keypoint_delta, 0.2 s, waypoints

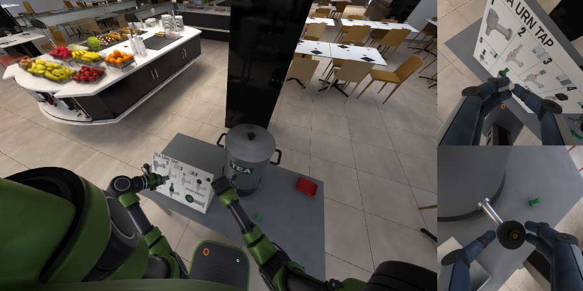R 78 823 300, 45 89 -7, 51 -32 -80, 48, tips 0 -33 146, 12 32 147, -12 32 147. L -298 712 334, 2 90 43, 94 -16 30, 0, tips 0 10 145, 12 -9 147, -12 -4 145. Base. Camera 991, 0 78 63, 100 0 0

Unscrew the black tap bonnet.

R500500500502499496498501504t500502500i500498500m500497500 L500500500t500496499i500508497m500500500 B500500500
